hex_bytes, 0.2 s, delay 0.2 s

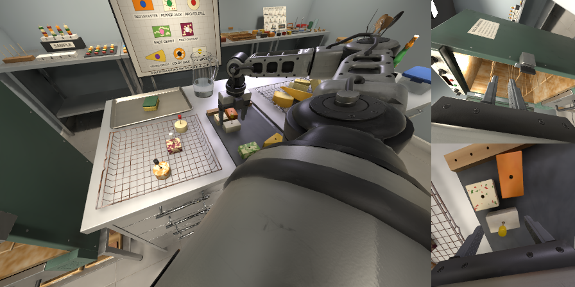R 69 375 478, 0 100 0, 95 0 32, 86. L -416 300 -39, -80 0 60, 0 100 0, 22. Base. Head -54 48. Camera 440, 0 74 67, 100 0 0

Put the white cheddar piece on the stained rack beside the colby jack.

7FE80684F7F5816801647800800800800800800CCA800800800800800
